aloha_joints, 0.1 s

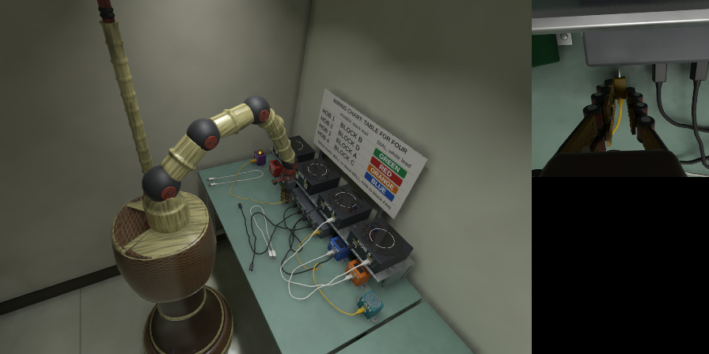R joints -20 51 19 82 -1 25 14, 642 225 41, 6 1 -100, 14 -99 0, 15. Torso joints 378. Base. Camera 124 -779 1164, 27 71 -65, 95 -30 7
[-0.356, 0.892, 0.327, 1.430, -0.025, 0.431, 0.237, 0.11, 0.378, 0.000, 0.000, 0.000]

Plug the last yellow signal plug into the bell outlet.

[-0.352, 0.911, 0.314, 1.402, -0.011, 0.460, 0.220, 0.00, 0.378, 0.000, 0.000, 0.000]
